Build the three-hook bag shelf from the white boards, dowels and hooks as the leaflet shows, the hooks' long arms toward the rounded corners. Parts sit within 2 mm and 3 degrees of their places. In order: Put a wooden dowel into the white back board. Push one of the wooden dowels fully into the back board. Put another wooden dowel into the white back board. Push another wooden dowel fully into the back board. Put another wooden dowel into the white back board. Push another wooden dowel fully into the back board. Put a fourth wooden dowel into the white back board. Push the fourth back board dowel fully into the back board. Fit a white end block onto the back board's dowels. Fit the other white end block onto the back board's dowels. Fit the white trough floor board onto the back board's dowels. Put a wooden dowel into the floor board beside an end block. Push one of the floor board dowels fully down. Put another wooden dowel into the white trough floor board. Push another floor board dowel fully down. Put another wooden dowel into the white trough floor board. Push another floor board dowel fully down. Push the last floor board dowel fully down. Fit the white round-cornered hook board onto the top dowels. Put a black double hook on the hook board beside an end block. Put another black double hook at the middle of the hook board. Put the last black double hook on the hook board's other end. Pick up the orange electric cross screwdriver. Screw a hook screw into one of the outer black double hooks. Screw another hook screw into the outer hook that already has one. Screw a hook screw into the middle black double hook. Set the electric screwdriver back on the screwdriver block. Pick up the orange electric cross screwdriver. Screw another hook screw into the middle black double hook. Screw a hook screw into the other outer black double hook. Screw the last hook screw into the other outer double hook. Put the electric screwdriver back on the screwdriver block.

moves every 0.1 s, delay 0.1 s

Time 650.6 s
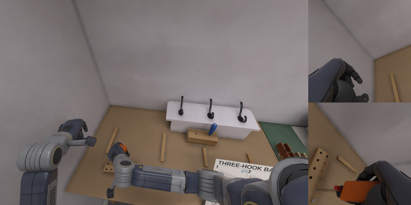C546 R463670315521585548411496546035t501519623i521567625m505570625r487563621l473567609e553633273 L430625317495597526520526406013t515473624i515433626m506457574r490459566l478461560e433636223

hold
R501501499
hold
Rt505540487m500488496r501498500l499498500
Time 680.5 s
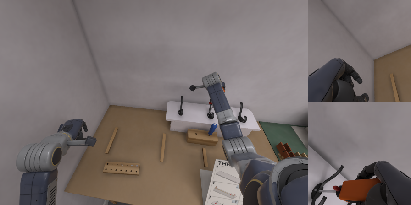C546 R596636388546588490526497596034t500522622i523569625m505573626r487562620l474566609e578614294 L430625317495597525520526406013t515473624i515433626m506457574r490459566l478461560e432636222

R487494484500486500500
R486498481500483500500
R485498480500482501500
R483498479500482501500
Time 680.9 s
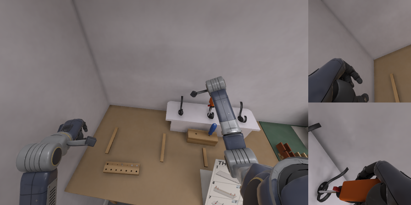C546 R591634382547588501504497600034t499522622i523568625m505573626r487562620l474567609e579620287 L430625317495597525520526406013t515473624i515433626m506457574r490459566l478461560e432636223

R481498477500482500500e502513476
R482499478500482500500
R485499481500482501500
R487499482500482501500
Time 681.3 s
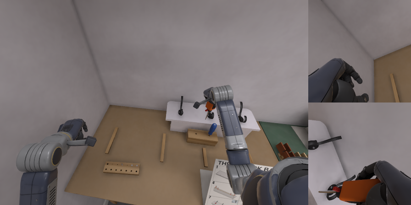C546 R583634373545588514477496597034t499521622i523568625m505573626r487562620l474567609e580626276 L430625317495597525520526406013t515473624i515433626m506457574r490459566l478461560e432636223

R487499482500483501500
R487500482500483500500
R487502483499482500500
R489506485499482501500
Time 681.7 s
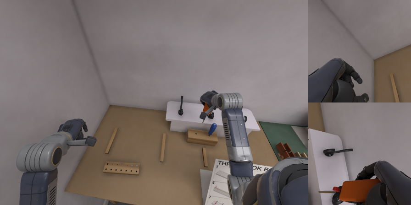C546 R577635367539588526452496587034t499521622i523568625m505573626r487562620l474567609e578630268 L430625317495597525520526406013t515473624i515433626m506457574r490459566l478461560e432636223

R492509487500482501500
R494512490500482500500
R496515493500482500500t506536488l501499500
R498517495500482500500
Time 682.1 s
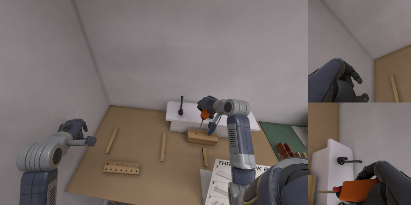C546 R574640363530589535430496571034t499521622i523568625m505573626r487562620l474567609e577632262 L430625317495597526520526406013t515473624i515433626m506457574r490459566l478461560e432636223

R500519496500482501500
R500521497500482501500
R501521498500482500500
R501519498500484500500e510496502
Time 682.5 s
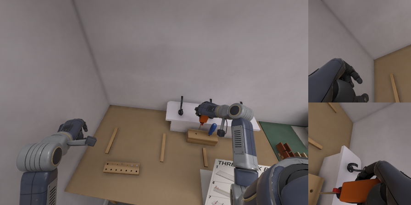C546 R573649362519589542413495549033t495522621i523566625m505573626r487562620l475567609e578632260 L430625317495597526520526406013t515473624i515433626m506457574r490459566l478461560e432636223

R501514498500487500500t511535490i498484495r500499500l499500500
R501508498500492500500
R500503498
R499499498t513534490m500485495l498500500
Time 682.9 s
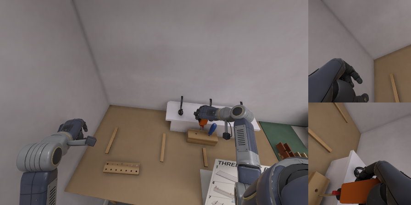C546 R573655362511589544406495534031t495523621i523566625m505572626r487562620l474567609e581631261 L430625317495597525520526406013t515473624i515433626m506457574r490459566l478461560e432636223

R499498498500500500500
hold
Rt513534490i498483494l500499500
R499500499500500502500
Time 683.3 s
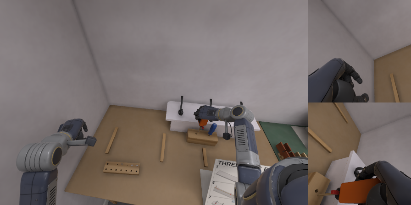C546 R573655362511589544406495534031t495523621i523567625m505571625r487562620l472567609e581631261 L430625317495597526520526406013t515473624i515433626m506457574r490459566l478461560e432636223

R499503500499500505500
R498506500499500506500
R499507499
R499507498
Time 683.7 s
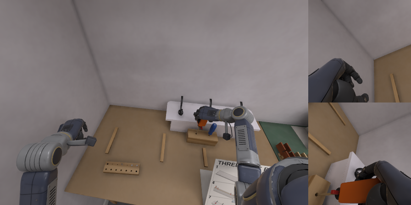C546 R573658362505590543407489534031t496523621i524567625m505571625r487562620l473566609e581630262 L430625317495597526520526406013t515473624i515433626m506457574r490459566l478461560e432636223

R499508498t514534490
R499510498
R499513499
R499518498499500500500
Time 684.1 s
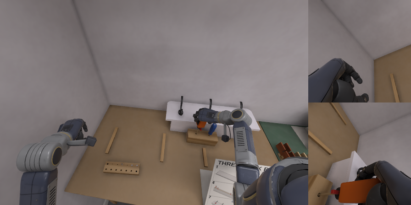C546 R573661363505590544407489534031t496523621i524567625m505571625r487562620l473566609e580631261 L430625317495597526520526406013t515473624i515433626m506457574r490459566l478461560e432636223

R500524498t522536489i497484495m499488496r500501500
R500530498
R501519501
R499512499t516536488i497482494r501498500
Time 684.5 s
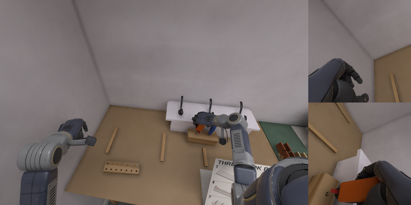C546 R573670362506590543407490534032t499523622i523568625m504571626r487563620l473566609e579632261 L430625317495597525520526406013t515473624i515433626m506457574r490459566l478461560e432636223

R498507497
R497503497t507519496i498490497m500494498r500499500
Rt500499500i501500500m501500500r499501500
Rt501498500i501501500m500501500r499503500l500502500
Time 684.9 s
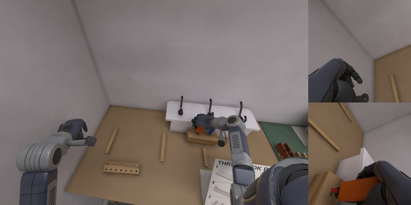C546 R573674363506590543407490534033t499522622i523569625m503572626r488562620l473566609e578632261 L430625317495597526520526406013t515473624i515433626m506457574r490459566l478461560e432636223

Rt501498500i501503500m500503500r500504500l500503500
Rt502498500i500504500m500504500r500505500l500505500
Rt505493501i499508500m500507500r500512501l500512500
Rt511485501i498514500m500513499r500517501l500517501
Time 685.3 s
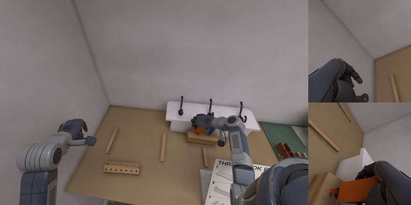C546 R573674362505590543407489534040t499519622i524572625m504575626r487567620l473570609e578632261 L430625317495597525520526406013t515473624i515433626m506457574r490459566l478461560e432636223

Rt512488502m500509499r500517501l501513501
Rt510494502i498508500l500510500
Rt506500501
hold
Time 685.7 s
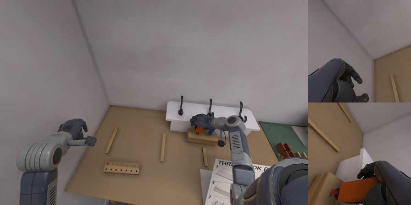C546 R573674362505590543407489534064t512506624i522585625m504585625r487585622l473587610e578632261 L430625317495597526520526406013t515473624i515433626m506457574r490459566l478461560e432636223

hold
Rt501501500
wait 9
R500496498501499499500t500498500i500502500m500502500r500503500l500502499
R500493497503497498500
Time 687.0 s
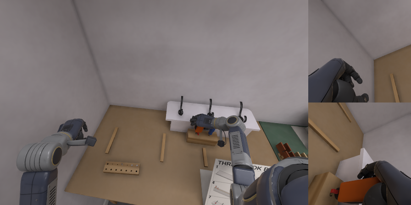C546 R573674362505590543407489534062t515508624i521586625m504585625r487586622l472588609e578632261 L430625317495597526520526406013t515473624i515433626m506457574r490459566l478461560e432636223

R500495497507493496500r500502500
R500499496510489494500
R501501496511487493500
R501502496512487493500
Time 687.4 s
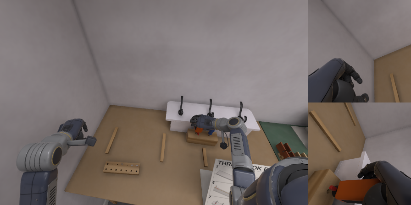C546 R573672362505584554402493521066t514507624i521587625m504587625r487588622l472590609e577633259 L430625317495597526520526406013t515473624i515433626m506457574r490459566l478461560e432636223

R501502497511489493500
R500502497510490494500
R500505497506494496500
R501508498502498498500
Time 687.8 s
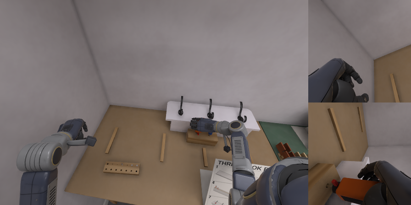C546 R573673361503574567400500504066t514507624i521587625m504587625r487588622l472590609e576633257 L430625317495597526520526406013t515473624i515433626m506457574r490459566l478461560e432636223

R501509499
R500508499
R500505499
hold
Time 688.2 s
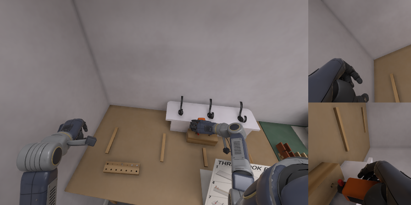C546 R574677361503574568400501503066t514507624i521587625m504587625r487588622l472590609e575634257 L430625317495597526520526406013t515473624i515433626m506457574r490459566l478461560e432636223

hold
Rt501505500i500496500m500496500r500496500l500494501
Rt501506500i500495500m500495500r500495500l500493501
Ri500495500m500495500r500495500l500494500
Rt500505500i500495500m500495500r500495500l500496500
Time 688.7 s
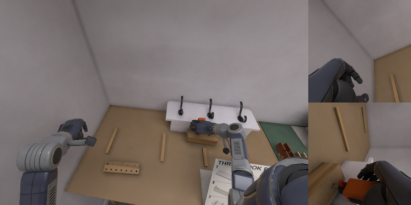C546 R574677361503574568400501504059t515510624i521584625m504584625r487585622l472585609e575634257 L430625317495597526520526406013t515473624i515433626m506457574r490459566l478461560e432636223

Rt500504500i500495500m500495500r500495500l500496500
Rt500504500i500495500m500495500r500495500l500495500
Rt500504500i500495500m500495500r500495500l500495500
Rt500504500i500495500m500495500r500495500l500495500
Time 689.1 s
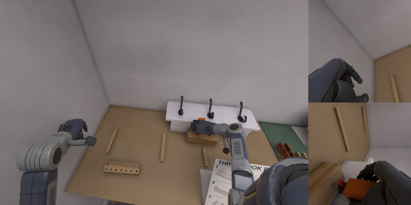C546 R574677361503574568400501504048t515515624i521578625m504578625r487579622l472580609e575634257 L430625317495597526520526406013t515473624i515433626m506457574r490459566l478461560e432636223

Rt500504500i500495500m500495500r500495500l500495500
Rt500504500i500495500m500495500r500495500l500495500
Rt500499500i500495500m500495500r500495500l500495500
Rt500506499i500497499m500499499r500495500
